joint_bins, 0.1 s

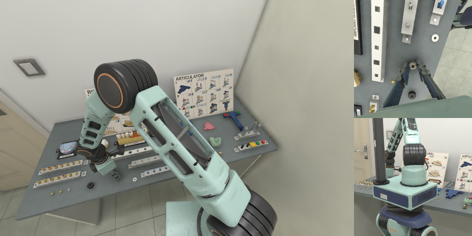R joints -45 52 21 100 -31 34 -45, 271 440 27, 0 0 -100, -77 -64 0, 25. Torso joints 407. Base. Camera -1 133 741, 67 -2 -74, -3 -100 0

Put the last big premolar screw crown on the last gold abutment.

128 127 129 128 128 129 128 0 128 128 128 128
